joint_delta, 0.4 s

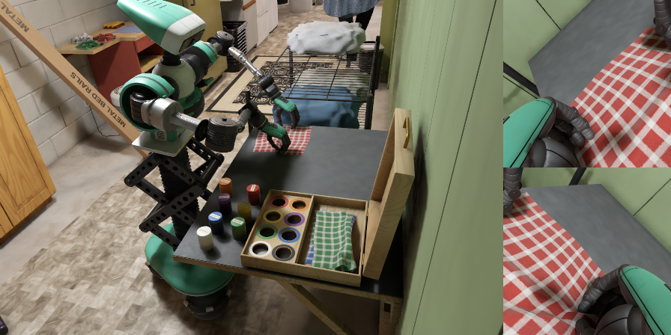R joints 88 16 -103 111 -145 75 -87, 422 99 14, 3 5 -100, 96 26 4, 8, tips 16 40 120, 21 62 124, 4 65 124, -12 64 122, -27 66 110. L joints 77 95 -94 131 48 -35 43, 416 299 16, 3 -4 -100, -97 23 -4, 41, tips 14 -16 125, 21 -72 125, 4 -72 125, -12 -69 122, -28 -71 109. Torso joints 217. Base. Camera 776 -1253 837, -28 79 -55, 96 29 -8

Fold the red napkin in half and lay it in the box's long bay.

R500498501494502497497498t500500500i500498500m500497500r500497500l500497500 L499496498493495506503482t501497500i500506500m500507500r500504500l500503500 B500500500
